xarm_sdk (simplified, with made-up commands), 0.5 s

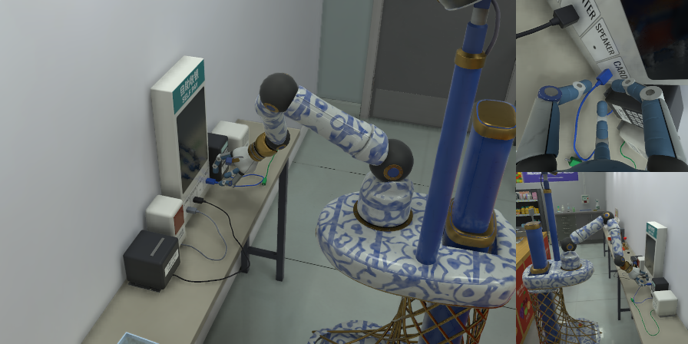R 573 -170 857, 71 -1 -70, 31 -89 33, 35, tips 0 -25 146, 22 12 146, -22 13 146. Base. Camera 64 1328 1977, 21 -79 -57, -97 -26 0
arm.set_servo_cartesian([573.4, -170.4, 857.2, 154.6, -39.1, 35.9])
arm.set_gripper_position(208)
arm.move_thumb(0.0, -25.4, 146.2)
arm.move_index(21.8, 12.4, 146.1)
arm.move_middle(-22.1, 13.0, 146.5)
base.move(0.0, 0.0, 0.0)

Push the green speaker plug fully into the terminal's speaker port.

arm.set_servo_cartesian([548.5, -200.5, 863.6, 154.4, -38.9, 56.9])
arm.set_gripper_position(238)
arm.move_thumb(0.0, -27.8, 146.2)
arm.move_index(24.4, 13.7, 146.1)
arm.move_middle(-24.1, 14.4, 146.5)
base.move(0.1, 0.0, 0.0)
